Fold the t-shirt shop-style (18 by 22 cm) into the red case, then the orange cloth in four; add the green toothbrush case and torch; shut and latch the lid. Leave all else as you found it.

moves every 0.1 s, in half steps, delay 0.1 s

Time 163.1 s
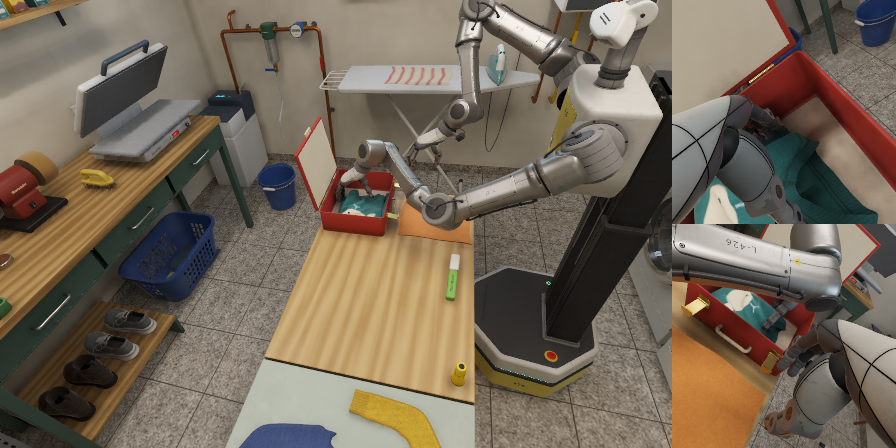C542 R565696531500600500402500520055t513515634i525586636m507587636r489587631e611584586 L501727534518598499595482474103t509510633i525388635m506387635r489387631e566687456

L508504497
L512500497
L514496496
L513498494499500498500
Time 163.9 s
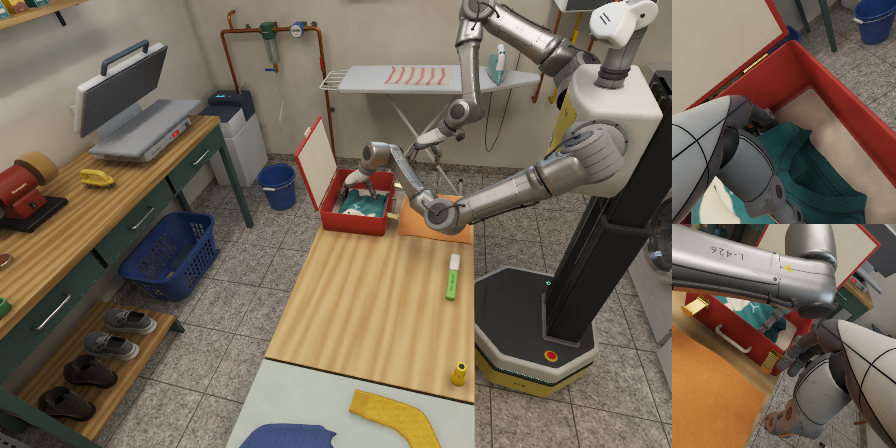C542 R565696531500600500402500520055t513515634i525586636m507587636r489587631e612584586 L505728532518598498595482474103t509510633i525388635m506387635r489386631e568690453

L516498495
L515496498
L511498498
hold
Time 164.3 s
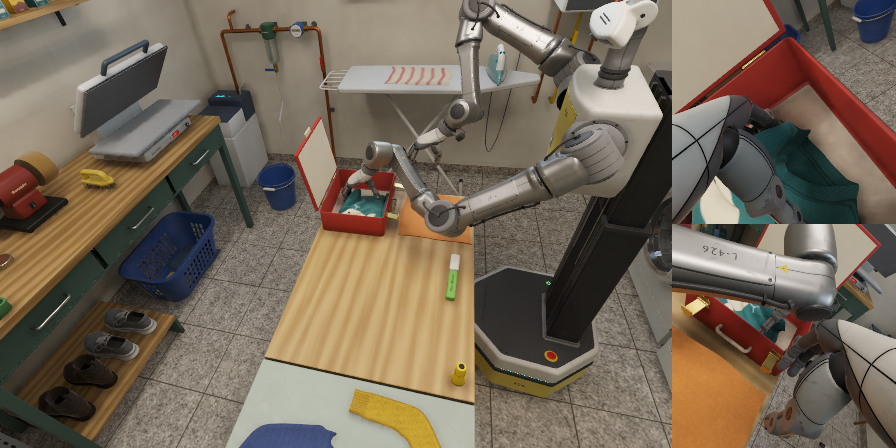C542 R565696531500600500402500520055t513515634i525586636m507587636r489587631e612584586 L507727532518598498595482475103t509510633i525388635m506387635r489386631e568691452

L502498499
hold
L502498499
hold
L502490499
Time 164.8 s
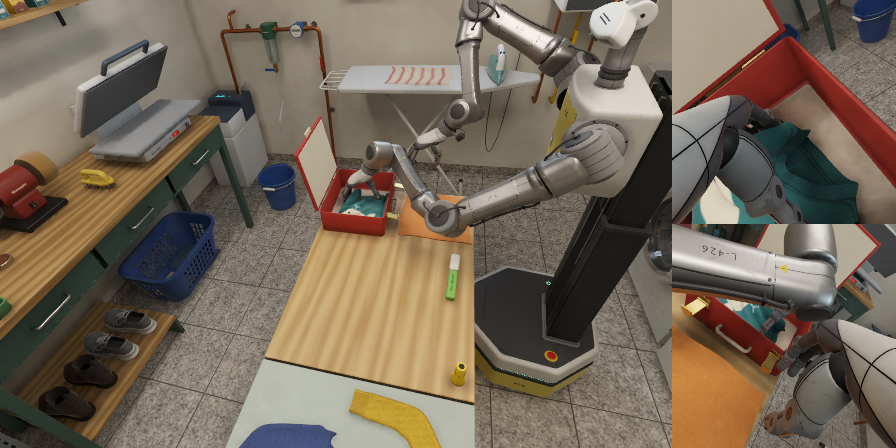C542 R565696531500600500402500520055t513515634i525586636m507587636r489587631e612584586 L507727532519598498595481475103t509510633i525388635m506387635r489386631e568691452

L500478500501500502500
L500466500502500506500
L502458499503500508500
L504454495500500512500
